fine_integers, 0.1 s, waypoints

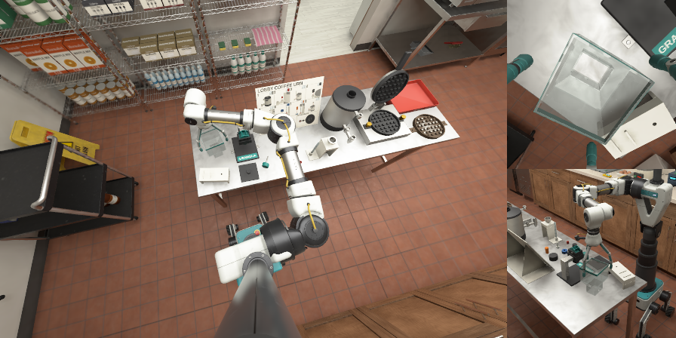R 652 35 166, 0 0 -100, -99 -11 0, 162, tips 0 -88 199, 75 44 200, -75 43 200. Camera 94 -23 1004, 34 -12 -93, -33 -94 0
65215,3495,16551,-23343,21003,55,16165,0,-8789,19923,7511,4371,19974,-7521,4350,19977

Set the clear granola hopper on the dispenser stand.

65187,3560,15234,-23285,21057,48,16125,0,-8785,19927,7547,4380,19965,-7557,4360,19968
